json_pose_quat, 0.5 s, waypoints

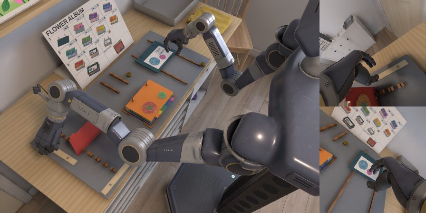R 520 -261 129, 0 0 -100, 100 -1 0, 30, tips 15 24 124, 23 69 125, 7 69 125, -10 40 66, -22 39 59. L 644 400 106, -1 0 -100, 4 -100 0, 30, tips 15 -24 124, 23 -69 125, 7 -70 125, -10 -40 66, -21 -39 60. Base. Camera 161 547 941, 24 -51 -83, -85 -53 7
{"right": {"position": [0.520, -0.261, 0.129], "rotation": [0.001, 0.710, 0.704, 0.002], "gripper": 0.030, "thumb": [0.015, 0.024, 0.124], "index": [0.023, 0.069, 0.125], "middle": [0.007, 0.069, 0.125], "ring": [-0.010, 0.040, 0.066], "little": [-0.022, 0.039, 0.059]}, "left": {"position": [0.644, 0.400, 0.106], "rotation": [0.001, -1.000, -0.019, 0.003], "gripper": 0.030, "thumb": [0.015, -0.024, 0.124], "index": [0.023, -0.069, 0.125], "middle": [0.007, -0.070, 0.125], "ring": [-0.010, -0.040, 0.066], "little": [-0.021, -0.039, 0.060]}, "base": [0.000, 0.000, 0.000]}

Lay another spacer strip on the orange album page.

{"right": {"position": [0.520, -0.261, 0.128], "thumb": [0.015, 0.025, 0.124], "middle": [0.007, 0.069, 0.126], "ring": [-0.010, 0.040, 0.065], "little": [-0.021, 0.039, 0.059]}, "left": {"position": [0.642, 0.398, 0.029], "rotation": [0.002, -1.000, -0.018, 0.001], "thumb": [0.015, -0.024, 0.125]}}
